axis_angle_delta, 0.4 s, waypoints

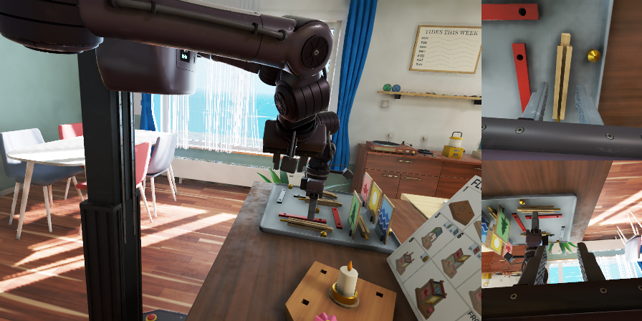R 433 -183 273, 0 71 -71, -100 0 0, 40. L 534 55 61, 0 0 -100, -16 -99 0, 36. Base. Camera 404 -768 422, -13 96 -25, 99 15 7

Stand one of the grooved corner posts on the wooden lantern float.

right position: 0.0 -0.1 0.0
left position: 0.0 0.0 -3.9; rotation: -0.01 -0.42 -0.91 0.1
base: 0.0 0.0 0.0
